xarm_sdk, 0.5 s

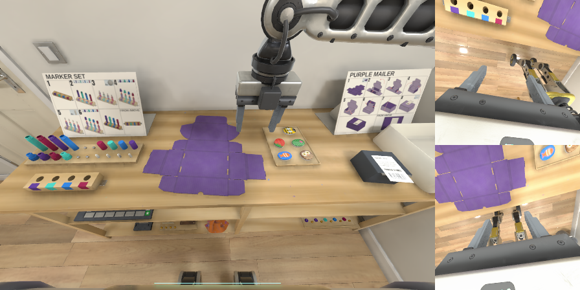R 389 -93 1106, 0 0 -100, -2 -100 0, 70. L 253 476 1123, 0 -13 -99, 0 -99 13, 86. Base. Head 0 49. Camera 118 0 1341, 66 0 -75, 0 -100 0
right.set_servo_cartesian([388.6, -93.1, 1105.8, -180.0, -0.1, -0.9])
right.set_gripper_position(541)
left.set_servo_cartesian([252.7, 475.5, 1123.4, 172.5, 0.0, -0.1])
left.set_gripper_position(664)
base.move(0.0, 0.0, 0.0)
head.move(0.0, 48.6)

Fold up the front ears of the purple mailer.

right.set_servo_cartesian([378.3, -110.8, 1026.7, -180.0, 0.0, -1.9])
right.set_gripper_position(270)
left.set_servo_cartesian([268.4, 412.6, 1003.7, 160.4, 0.1, -0.1])
left.set_gripper_position(465)
